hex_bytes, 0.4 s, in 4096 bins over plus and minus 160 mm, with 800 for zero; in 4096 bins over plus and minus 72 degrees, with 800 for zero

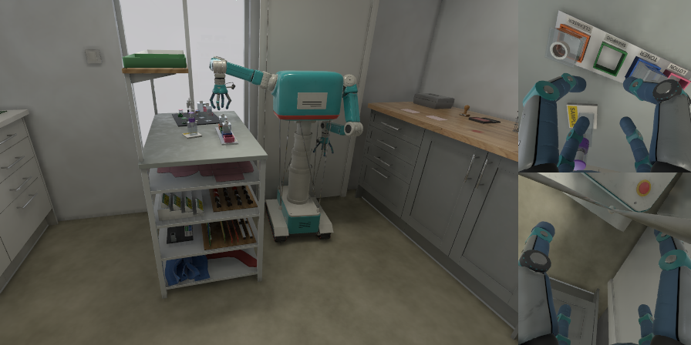R 521 776 2093, 0 100 -1, 8 1 100, 126, tips 0 -73 123, 72 0 123, 0 72 123, -72 0 123. L -212 343 1625, 0 100 0, 99 0 -14, 57, tips 0 36 123, 35 0 123, 0 -35 123, -35 0 123. Base. Camera 1356, 1 42 91, 100 -2 0

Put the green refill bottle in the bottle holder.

800800800800800800000800800800800800800800800800800800800C214F87CA80480D9118A6800800800800800800800800800800800800800800800
